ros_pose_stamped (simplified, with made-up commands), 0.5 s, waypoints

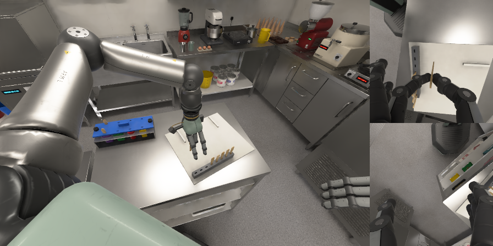R 377 -306 366, 0 0 -100, 0 100 0, 126, tips 0 -75 145, 23 74 147, 0 74 147, -23 74 147. L 488 174 211, -5 -5 -100, 62 78 -7, 0, tips 0 9 145, 23 -83 143, 0 -6 146, -23 -79 145. Base. Head 25 47. Camera 127 32 750, 61 29 -74, 43 -90 0
right_pose: {position: {x: 0.3772, y: -0.3058, z: 0.3665}, orientation: {x: 0.000, y: -1.000, z: -0.001, w: 0.000}}
right_gripper: {position: 0.1261}
right_thumb: {thumb_x: 0.0000, thumb_y: -0.0753, thumb_z: 0.1451}
right_index: {index_x: 0.0230, index_y: 0.0736, index_z: 0.1467}
right_middle: {middle_x: 0.0000, middle_y: 0.0736, middle_z: 0.1467}
right_ring: {ring_x: -0.0230, ring_y: 0.0736, ring_z: 0.1467}
left_pose: {position: {x: 0.4882, y: 0.1740, z: 0.2109}, orientation: {x: -0.327, y: -0.944, z: 0.033, w: 0.015}}
left_gripper: {position: 0.0000}
left_thumb: {thumb_x: 0.0000, thumb_y: 0.0092, thumb_z: 0.1445}
left_index: {index_x: 0.0230, index_y: -0.0826, index_z: 0.1432}
left_middle: {middle_x: 0.0000, middle_y: -0.0064, middle_z: 0.1463}
left_ring: {ring_x: -0.0230, ring_y: -0.0790, ring_z: 0.1448}
base: {forward: 0.0000, left: 0.0000, turn_left: 0.000}
head: {pan: 0.443, tilt: 0.824}

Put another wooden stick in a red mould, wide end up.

right_pose: {position: {x: 0.3775, y: -0.3043, z: 0.3669}, orientation: {x: 0.000, y: -1.000, z: -0.001, w: 0.001}}
left_pose: {position: {x: 0.4940, y: 0.3246, z: 0.2143}, orientation: {x: -0.363, y: -0.931, z: 0.031, w: 0.019}}
left_thumb: {thumb_x: 0.0000, thumb_y: 0.0013, thumb_z: 0.1413}
left_index: {index_x: 0.0230, index_y: -0.0803, index_z: 0.1443}
left_middle: {middle_x: 0.0000, middle_y: 0.0061, middle_z: 0.1405}
left_ring: {ring_x: -0.0230, ring_y: -0.0782, ring_z: 0.1452}
base: {forward: -0.0001, left: 0.0000, turn_left: 0.000}
head: {pan: 0.441, tilt: 0.824}
